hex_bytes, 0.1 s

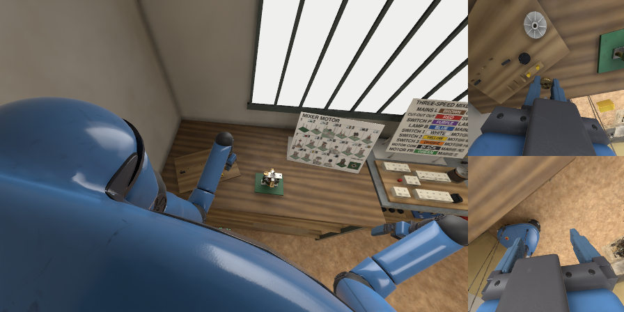R 592 720 76, 0 100 0, 87 0 -50, 94. L -41 787 428, 0 100 0, 85 0 -53, 24. Base. Head 30 58. Camera 922, 0 85 53, 100 0 0

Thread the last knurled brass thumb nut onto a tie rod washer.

8008008008008008000008548F27B47FE804720FFF800800800800800
